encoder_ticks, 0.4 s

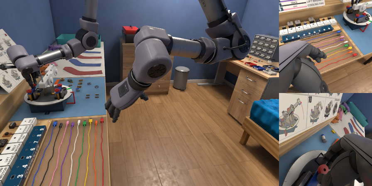R joints 3 6 75 -29 -95 108, 352 -423 141, -9 1 -100, -33 -94 2, 17, tips 15 30 124, 22 61 126, 5 62 125, -12 43 56, -28 40 51. L joints -35 26 138 51 -86 0, 180 211 268, -53 -26 -81, -77 55 32, 96, tips 15 12 123, 26 -105 124, 5 -106 125, -16 -106 122, -40 -102 103. Torso joints 772. Base. Camera 493 598 568, -60 -65 -46, -75 66 5
2081,2116,2905,1723,964,3277,17,15,30,124,22,61,126,5,62,125,-12,43,56,-28,40,51,1655,2339,3615,2630,1070,2047,96,15,12,123,26,-105,124,5,-106,125,-16,-106,122,-40,-102,103,772,0,0,2048

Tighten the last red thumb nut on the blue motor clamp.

2207,2135,2747,1850,803,3566,19,15,29,124,22,63,126,5,63,126,-12,43,55,-27,40,51,1653,2342,3615,2632,1072,2049,96,15,12,123,26,-105,124,5,-106,125,-16,-106,122,-40,-102,103,772,0,0,2048
